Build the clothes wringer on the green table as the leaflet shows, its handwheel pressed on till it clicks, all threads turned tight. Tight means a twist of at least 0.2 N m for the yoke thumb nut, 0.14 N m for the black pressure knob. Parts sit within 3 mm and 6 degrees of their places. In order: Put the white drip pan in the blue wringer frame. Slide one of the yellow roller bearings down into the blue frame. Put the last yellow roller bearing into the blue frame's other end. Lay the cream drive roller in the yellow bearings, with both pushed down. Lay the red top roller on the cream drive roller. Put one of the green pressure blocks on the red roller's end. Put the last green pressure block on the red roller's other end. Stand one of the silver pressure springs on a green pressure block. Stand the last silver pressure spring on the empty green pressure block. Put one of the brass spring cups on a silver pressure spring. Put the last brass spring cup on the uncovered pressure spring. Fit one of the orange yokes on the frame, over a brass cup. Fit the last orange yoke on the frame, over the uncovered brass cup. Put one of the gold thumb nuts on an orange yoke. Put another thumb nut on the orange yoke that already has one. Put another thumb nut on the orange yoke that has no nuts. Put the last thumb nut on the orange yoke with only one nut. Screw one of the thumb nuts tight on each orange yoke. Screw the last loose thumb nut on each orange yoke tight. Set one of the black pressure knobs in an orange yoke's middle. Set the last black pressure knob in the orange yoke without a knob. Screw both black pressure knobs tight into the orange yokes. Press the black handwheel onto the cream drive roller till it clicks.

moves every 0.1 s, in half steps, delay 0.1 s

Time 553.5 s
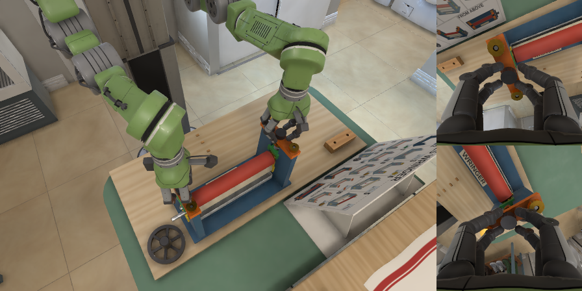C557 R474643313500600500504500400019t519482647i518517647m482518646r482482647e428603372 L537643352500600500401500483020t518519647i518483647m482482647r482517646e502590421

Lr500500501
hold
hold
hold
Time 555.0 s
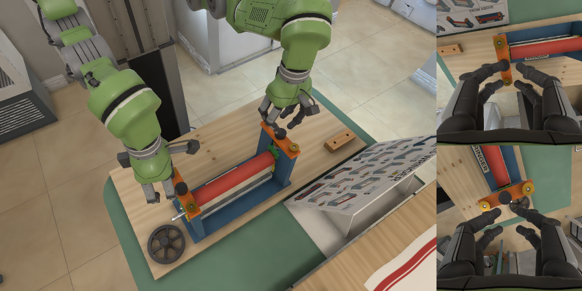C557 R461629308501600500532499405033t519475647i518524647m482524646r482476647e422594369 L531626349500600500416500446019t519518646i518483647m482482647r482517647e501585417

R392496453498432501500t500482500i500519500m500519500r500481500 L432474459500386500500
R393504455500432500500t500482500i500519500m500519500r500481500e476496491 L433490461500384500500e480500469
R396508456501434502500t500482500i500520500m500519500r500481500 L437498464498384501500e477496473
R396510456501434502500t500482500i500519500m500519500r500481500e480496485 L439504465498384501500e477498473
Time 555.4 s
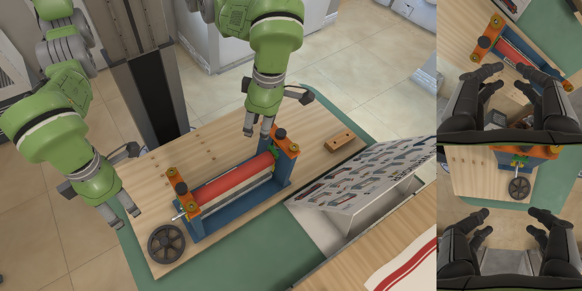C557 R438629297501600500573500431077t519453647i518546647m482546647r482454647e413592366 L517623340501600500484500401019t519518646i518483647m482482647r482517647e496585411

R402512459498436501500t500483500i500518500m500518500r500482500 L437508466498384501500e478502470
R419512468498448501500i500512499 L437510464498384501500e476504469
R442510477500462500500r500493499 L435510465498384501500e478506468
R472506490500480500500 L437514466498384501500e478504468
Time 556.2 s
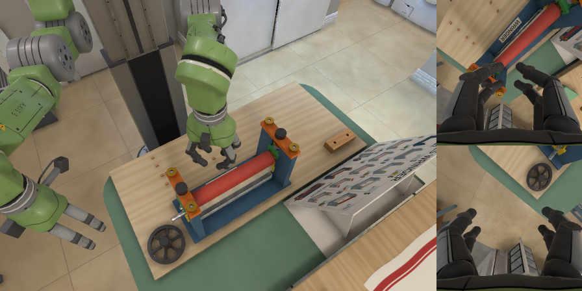C557 R420633289500600500594500467112t519436647i518564647m482564647r482436646e405588363 L490630324500600500600500496019t519518646i518483647m482482647r482517647e485588398

L437518464498384501500
L437522466498386501500
L443524468498392501500
L457520475498414501500
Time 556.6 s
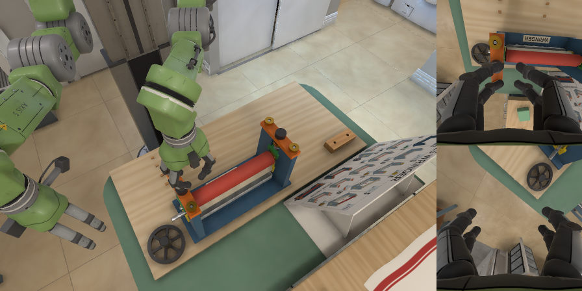C557 R420633289500600500594500466112t519436647i518564647m482564647r482436646e406588363 L477634315500600500571499571019t519518646i518483647m482482647r482517647e479593390

L472514486498442501500
L488506497498470501500
hold
hold
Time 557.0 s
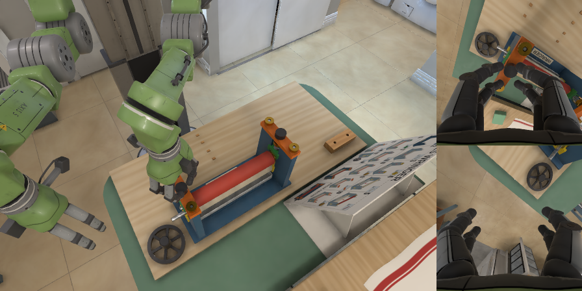C557 R420633289500600500594500466112t519436647i518564647m482564647r482436646e406588363 L473636313500600500549500587019t519518646i518483647m482482647r482517647e477593388

R500498504
L500498504
hold
hold
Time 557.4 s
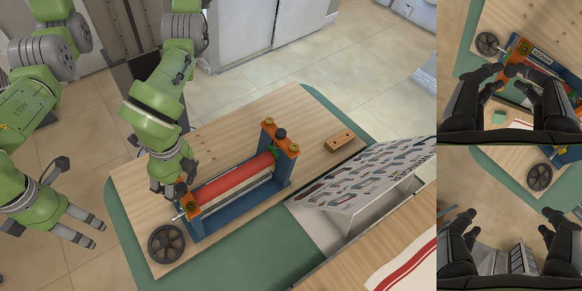C557 R420633289500600500594500466112t519436647i518564647m482564647r482436646e406588363 L473636313500600500549500587019t519518646i518483647m482482647r482517647e477593388

hold
hold
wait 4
R502498506 L502498506
hold
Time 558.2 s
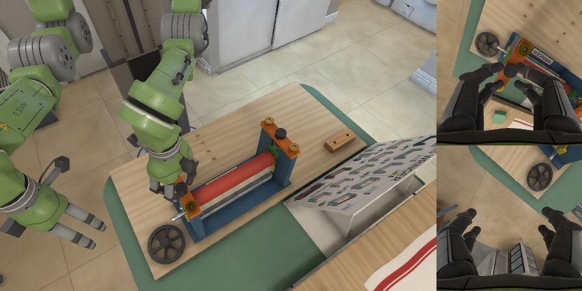C557 R420633289500600500594500466112t519436647i518564647m482564647r482436646e406588363 L473636313500600500549500587019t519518646i518483647m482482647r482517647e477593388

hold
R502496504
hold
hold
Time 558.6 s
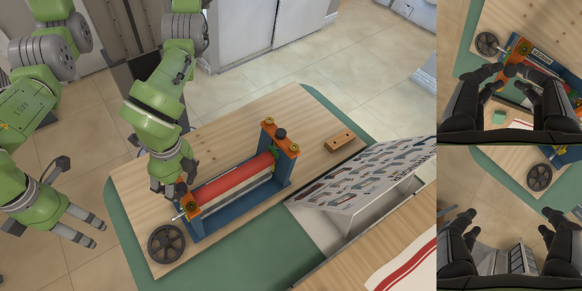C557 R420632289500600500594500466112t519436647i518564647m482564647r482436646e406588363 L473636313500600500549500587019t519518646i518483647m482482647r482517647e477593388

L502504506
L505512507
L505520507
L502524506
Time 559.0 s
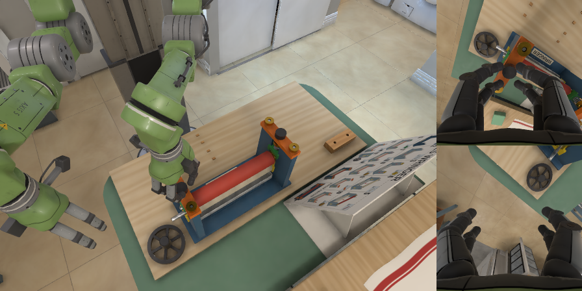C557 R420632289500600500594500466112t519436647i518564647m482564647r482436646e406588363 L474639313500600500549500587019t519518646i518483647m482482647r482517647e477595389

L502522504
L502514504t500497500i500503500m500503500r500496500
Lt500495500i500505500m500505500r500494500
Lm500506500
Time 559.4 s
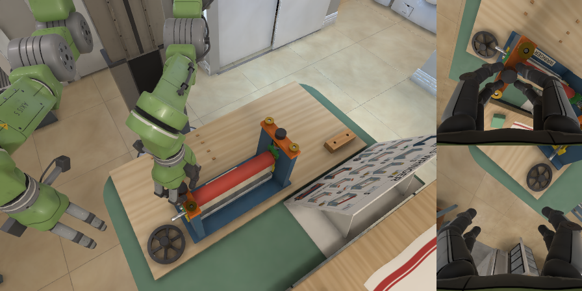C557 R420632289500600500594500466112t519436647i518564647m482564647r482436646e406588363 L474643313500600500549500587015t519516646i518485647m482484647r482515647e477597389

Lt500495500i500505500m500506500r500494500
Lt500495500i500505500m500506500r500494500
Lt500495500i500505500m500506500r500494500
Lt500495500i500505500m500506500r500494499
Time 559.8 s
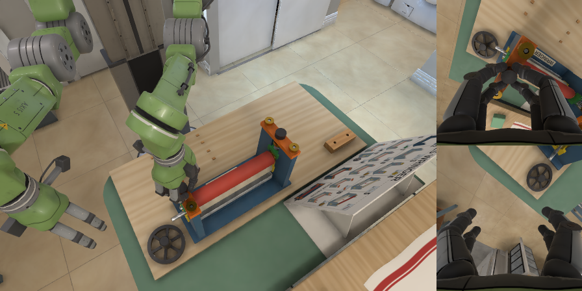C557 R420632289500600500594500466112t519436647i518564647m482564647r482436646e406588363 L474643313500600500549500587005t519510647i518489647m482490647r482509648e477597389

L500498504500506500500t500495500i500500499m500506499r500499499
L500498504500528500500t500498500i500503499m500503499r500496499
L500500504500554500500t500485492i500523488m500523487r500476487
L501500506500582500500t500474483i500539474m500539472r500459472
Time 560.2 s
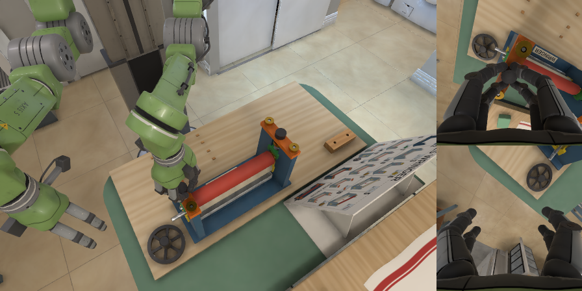C557 R420632289500600500594500466112t519436647i518564647m482564647r482436646e406588363 L474643313500600500565500576000t519507647i518491647m482493647r482508647e477596389

L501498506500602500500t499474483i500538473m500538472r500460471
L501496506500612500500t499475483i500539472m500538471r500460470
L501494506500614500500t498475482i500541468m500540467r500460467
L501494506500614500500t498472479i500544463m500543462r500457462
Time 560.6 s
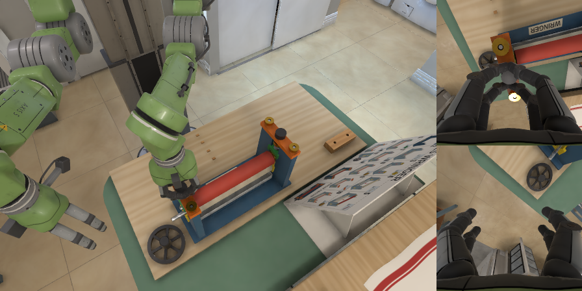C557 R420633289500600500594500466112t519436647i518564647m482564647r482436646e406588363 L474643313500600500600500508000t520501644i518494645m482497645r482503645e477595390

L501494506500614500500t498471478i500546460m500544459r500455459
L502494506500614500500
L502496506500614500500r500454458
L501496506500614500500t498476481i500548458r500453457
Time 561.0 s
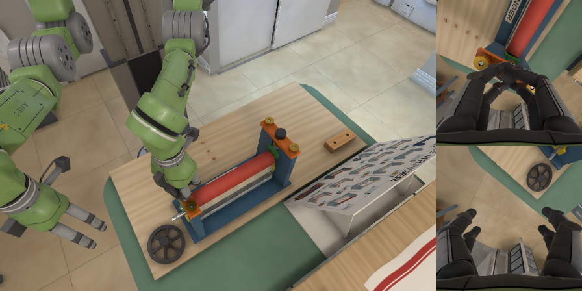C557 R420632289500600500594500466112t519436647i518564647m482564647r482436646e406588363 L474643313500600500573500432000t520497641i518492646m482498645r482505646e477592390

L501496506500614500500r500452456
L503496503498616501500i500550457m500541461r500450455
L506498499498618501500i500550456r500449453
L504500498500618500500
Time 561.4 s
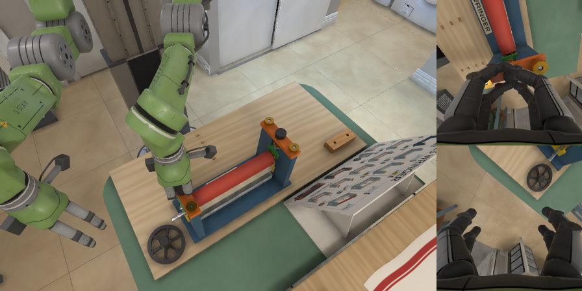C557 R420632289500600500594500466112t519436647i518564647m482564647r482436646e406588363 L473642314500600500499500400000t520495640i518490647m482501643r482508648e477589391

L504500500500616500500m500540462
L503500501500616500500
L503502501500614500500
L501502502498616501500e500496500
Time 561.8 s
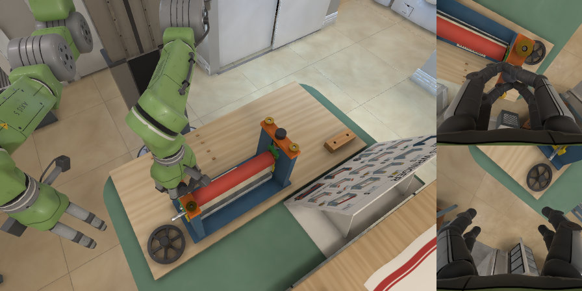C557 R420632289500600500594500466112t519436647i518564647m482564647r482436646e406588363 L474642314500600500426500433000t521494639i518489647m482503643r482510648e477584391

Re501500497 L503504501500616500500t497480484m500538463e501506497
L503508501502616499500i500552455
L500508500500614500500
L501508502500598500500
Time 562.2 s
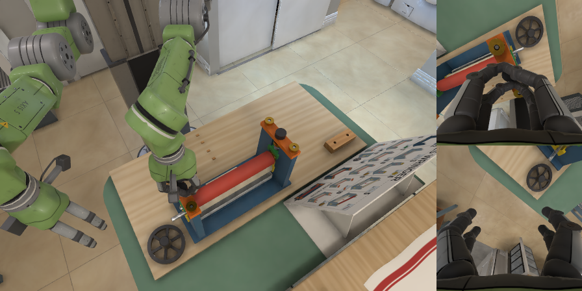C557 R420632289500600500594500466112t519436647i518564647m482564647r482436646e406588363 L474641314500600500400500509000t520494640i518490647m482505642r482511649e477583391

L501508502500576500500i500550457m500536465r500446453
L501510502500544500500t499488490i500540471m500526478r500455467
L499510503500518500500t499506501i500515491m500501496r500481489
Lt499521506i500495499m500481504r500503497
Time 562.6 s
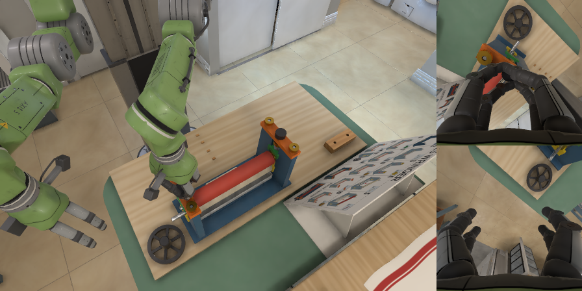C557 R420632289500600500594500466112t519436647i518564647m482564647r482436646e406588363 L474641314500600499410500543000t520496640i518490647m482504642r482511648e477581391

Lt499522507i500492500m500479505r500506499
Li500493500m500477507r500506500
Lt499520507m500474507r500504500
Lt499507502m500473508
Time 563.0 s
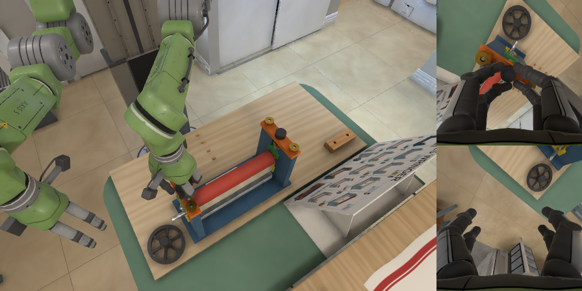C557 R420632289500600500594500466112t519436647i518564647m482564647r482436646e406588363 L473641314500600500410500544018t519518647i518483647m482497641r482517647e477581391

Lt500501500m500471508
Lt500498500m500470509
L504504500501500502500t500497499m500493502
Lm500508499
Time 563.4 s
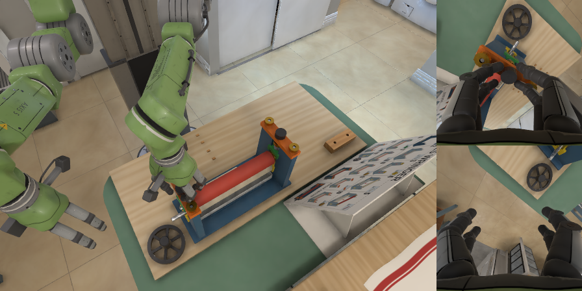C557 R420633289500600500594500466112t519436647i518564647m482564647r482436646e406588363 L474643313500600500410500544019t518518647i518483647m482468649r482517647e477582391

Lm500513498
Li500499500m500510498
hold
Lm500503499
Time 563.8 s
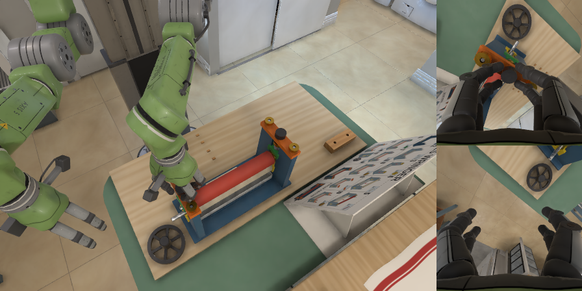C557 R420632289500600500594500466112t519436647i518564647m482564647r482436646e406588363 L474642314500600500410500544019t518517646i518483647m482481647r482517647e477582391

L503500501500498500500
hold
L502498504
R504498505 L501496506
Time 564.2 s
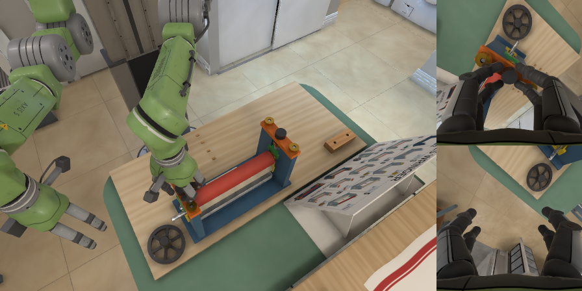C557 R420633289500600500594500466112t519436647i518564647m482564647r482436646e406588363 L474643313500600500410500543019t518517646i518483647m482482647r482517647e478582391

R517500508 L501486506
R535504511 L501472506
R563510514 L507444510497490499500
R586512517 L512422517495478498500t500503500i500497500m500497500r500503500
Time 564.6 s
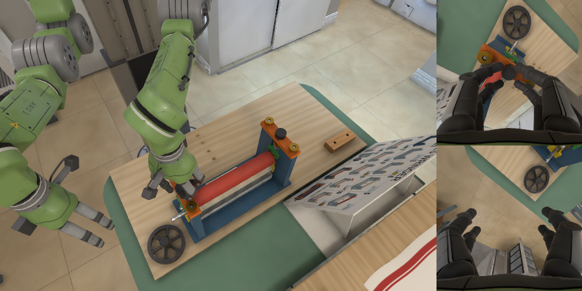C557 R427634290500600500594500466112t519436647i518564647m482564647r482436646e409590363 L474637314500600499409500541019t518517646i518483647m482482647r482517647e478579392

R598514521 L524420531489456496500t500509500i500491500m500492500r500509500
R604514523e545508498 L534428544487436495500t500514500i500486500m500486500r500514500
R601514522 L539444551483426496500t500513500i500487500m500487500r500513500
R592514521 L538458549482424499500t500508500
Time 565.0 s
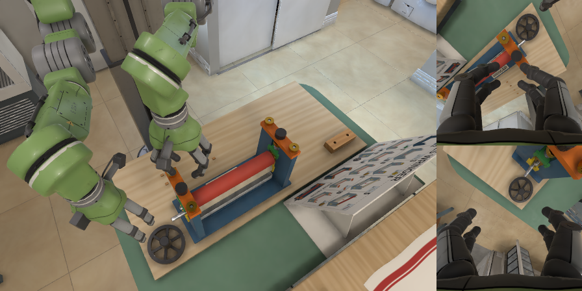C557 R449637294500600500594501466112t519436647i518564647m482564647r482436646e418591363 L480621321505599490400505501043t518530647i518471647m482471647r482529647e479580402

R573512517 L538472549481424502500
R548506510 L538476547481422502500
R522502506 L538480547480422504500
R506498504 L538484547479424507500
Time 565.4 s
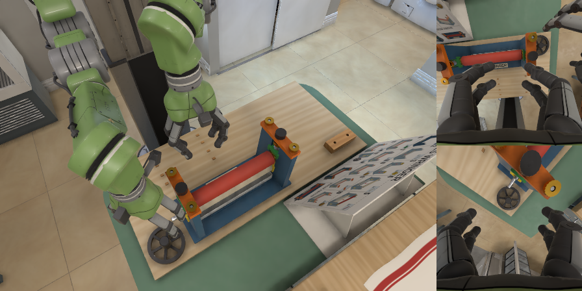C557 R460639296500600500594500466112t519436647i518564647m482564647r482436646e423593362 L489616330511597479415498447050t518533647i518467647m482467647r482533647e481588413

L540488548475426508500
L540488548476426510500
L540490548475426513500
L539492546473428514500
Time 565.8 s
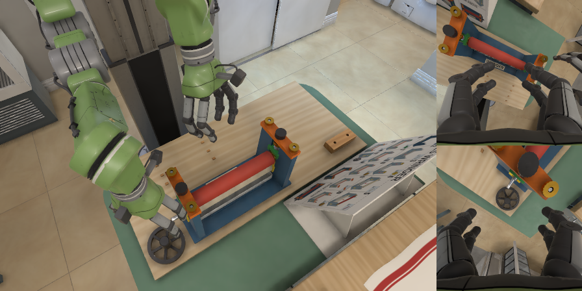C557 R460639296500600500594500466112t519436647i518564647m482564647r482436646e423593362 L497613339517594469454480413050t518533647i518467647m482467647r482533647e483596423

R501500502 L539496546472428516500
L539496546471428519500
L538496547470430522500
L538496547470432522500
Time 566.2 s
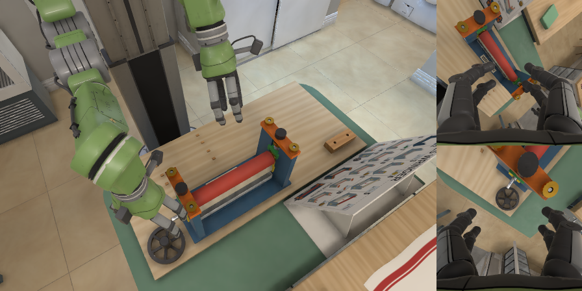C557 R460639296500600500594500466112t519436647i518564647m482564647r482436646e423593362 L505612348523588459506457410050t518533647i518467647m482467647r482533647e484606432

L538496547468434522500
L538496547467434525500
R499498503 L538498547466436528500
L539498546465436530500
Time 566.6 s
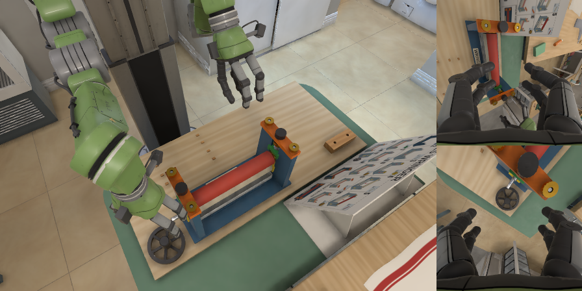C557 R460639296500600500594500466112t519436647i518564647m482564647r482436646e423593362 L514611357529582451554443437050t518533647i518467647m482467647r482533647e485616440

L539498544465438530500
L537496545463438531500
L535498546462440534500
L538498547463442536500
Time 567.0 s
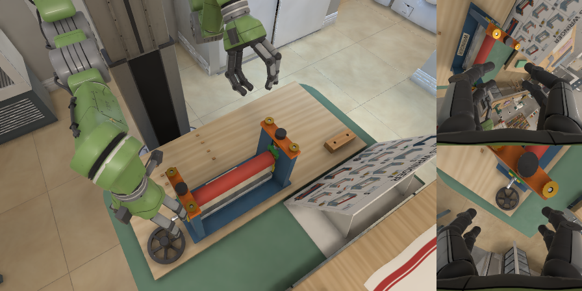C557 R460639296500600500594500466112t519436647i518564647m482564647r482436646e423593362 L522610366534575443585450485050t518533647i518467647m482467647r482533647e486626446

L538496547461444536500
L538494547459446537500
L538494547460448539500
L534494544462452538500
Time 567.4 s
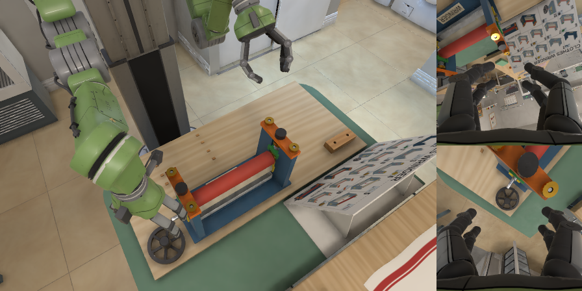C557 R460639296500600500594500466112t519436647i518564647m482564647r482436646e423593362 L530609376538567436592478532050t518533647i518467647m482467647r482533647e487633451

L527496536470462531500
L517496525478474520500
L508496514489486509500
hold
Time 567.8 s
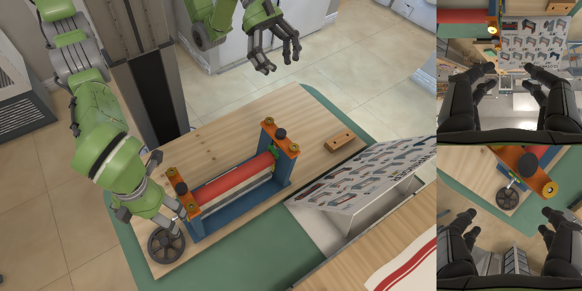C557 R460639296500600500594500466112t519436647i518564647m482564647r482436646e423593362 L535608381541562433585500552050t518533647i518467647m482467647r482533647e487636454

L499500503500500500500
L498500501
hold
hold
hold
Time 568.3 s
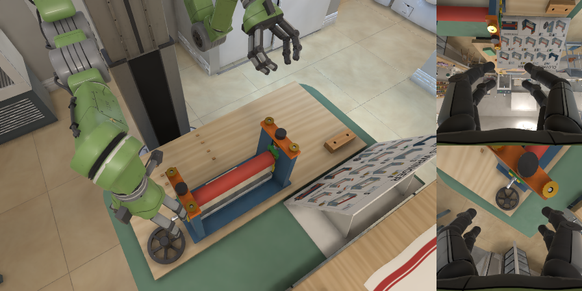C557 R460639296500600500594500466112t519436647i518564647m482564647r482436646e423593362 L535609381541562433585500552050t518533647i518467647m482467647r482533647e487636454

R496498502 L498500501
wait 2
R499500503
hold
B500496500
B500485500
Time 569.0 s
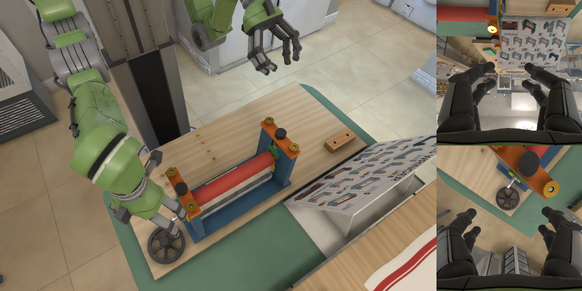C557 R460639296500600500594500466112t519436647i518564647m482564647r482436646e423593362 L535609381541562433585500552050t518533647i518467647m482467647r482533647e487636454

L496498500 B500473500
B500468500
B500474500
B500487500
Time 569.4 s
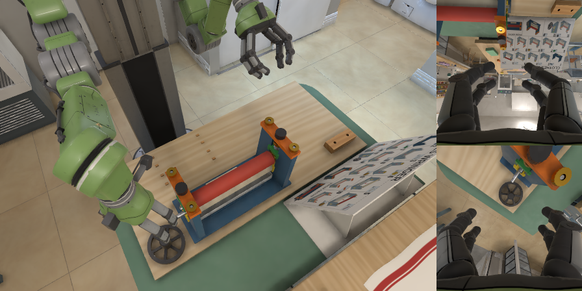C557 R451639290500600500594500466112t519436647i518564647m482564647r482436646e413593356 L525609375541562433585500552050t518533647i518467647m482467647r482533647e477636448

hold
hold
hold
hold
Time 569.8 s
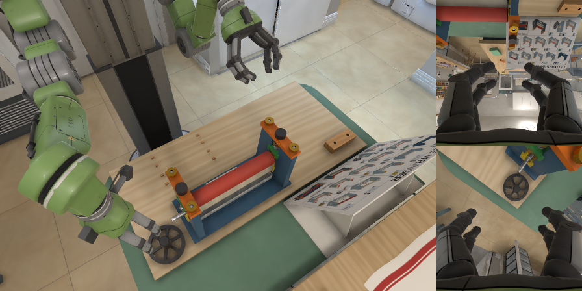C557 R449639290500600500594500466112t519436647i518564647m482564647r482436646e413593356 L524609374541562433585500552050t518533647i518467647m482467647r482533647e476637448

hold
hold
hold
hold
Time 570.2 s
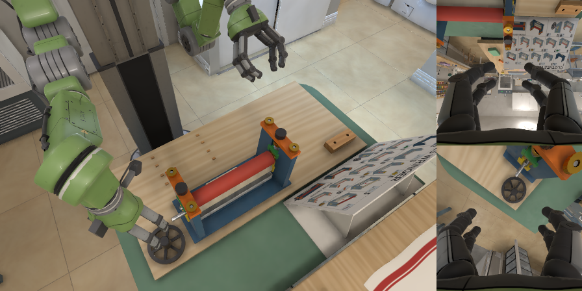C557 R449639289500600500594500466112t519436647i518564647m482564647r482436646e413593356 L524609374541562433585500552050t518533647i518467647m482467647r482533647e476636448

hold
hold
R502500506 L504502505
R499510503e501510497 L499510503e501510497
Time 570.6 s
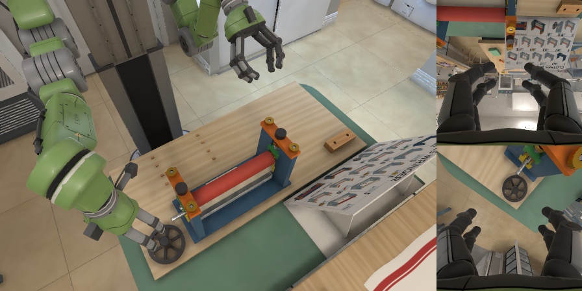C557 R449639290500600500594500466112t519436647i518564647m482564647r482436646e413593356 L524609374541562433585500552050t518533647i518467647m482467647r482533647e476637448

R496522500e501522497 L496520500e501524497
R496534500e501534497 L496532500e501534497
R498542501e501542497 L498542501e499542503
R499552503e500550500 L499554503e496548506
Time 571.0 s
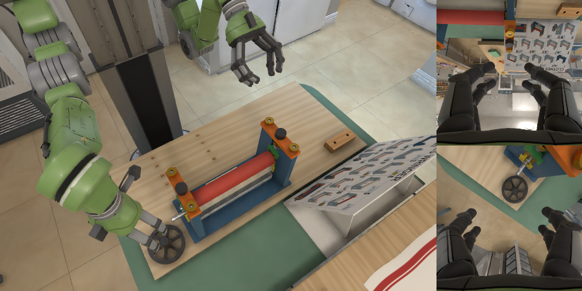C557 R449645289500600500594500466112t519436647i518564647m482564647r482436646e413600356 L524614374541562433585500552050t518533647i518467647m482467647r482533647e476643448

R500550504e500550500 L499552503e497550503
R500548504e501548497 L500548504e500548500
R499542503e501544497 L499542503e501546497
R498542501e501544497 L499542503e501544497
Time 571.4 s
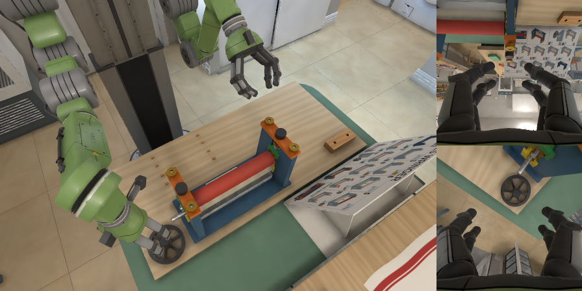C557 R449656290500600500594500466112t519436647i518564647m482564647r482436646e413610356 L524625374541562433585500552050t518533647i518467647m482467647r482533647e476654449

R498540501e501544497 L498542501e501542497
R498542501e501544497 L499544503e501544497
R499542503e501544497 L499542503e503544497
R499544503e502544499 L499544503e502544499
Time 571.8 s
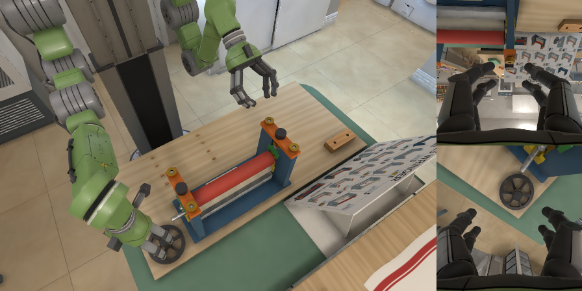C557 R449665289500600500594500466112t519436647i518564647m482564647r482436646e413620356 L524635374541562433585500552050t518533647i518467647m482467647r482533647e476663449

R499542503e502542499 L499542503e501544497
R499542503e501544497 L499542503e501544497
R499542503e501544497 L498542501e502544499
R499542503e501542497 L498542501e502542499
